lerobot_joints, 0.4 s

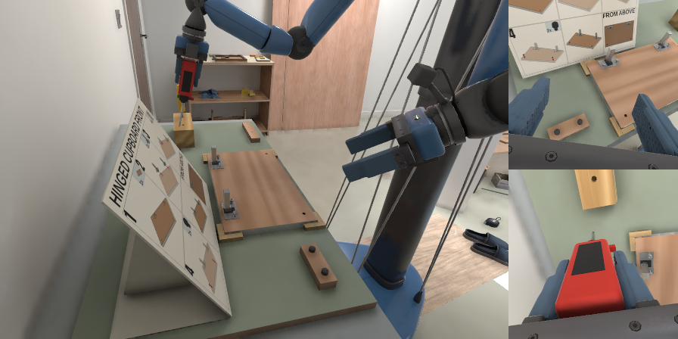R joints 12 30 85 0 -103 -94, 634 -333 271, 21 -5 -98, -97 14 -22, 46. L joints 34 -9 119 52 -90 116, 461 261 268, 63 -53 -57, -65 -76 0, 94. Torso joints 819. Base. Camera 790 597 483, -35 -80 -49, -93 37 4
{"right_j1.pos": 11.9, "right_j2.pos": 30.3, "right_j3.pos": 84.8, "right_j4.pos": -0.4, "right_j5.pos": -102.6, "right_j6.pos": -93.7, "right_grip.pos": 49, "left_j1.pos": 34.0, "left_j2.pos": -8.7, "left_j3.pos": 119.3, "left_j4.pos": 52.2, "left_j5.pos": -89.6, "left_j6.pos": 115.8, "left_grip.pos": 100, "t1.pos": 818.7, "forward.pos": 0.0, "left.pos": 0.0, "turn_left.pos": 0.0}

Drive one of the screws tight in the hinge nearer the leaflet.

{"right_j1.pos": 1.7, "right_j2.pos": 24.7, "right_j3.pos": 92.9, "right_j4.pos": -0.2, "right_j5.pos": -101.0, "right_j6.pos": -84.6, "right_grip.pos": 39, "left_j1.pos": 34.0, "left_j2.pos": -8.8, "left_j3.pos": 119.3, "left_j4.pos": 52.2, "left_j5.pos": -89.6, "left_j6.pos": 115.5, "left_grip.pos": 100, "t1.pos": 818.8, "forward.pos": -0.1, "left.pos": 0.1, "turn_left.pos": 0.0}
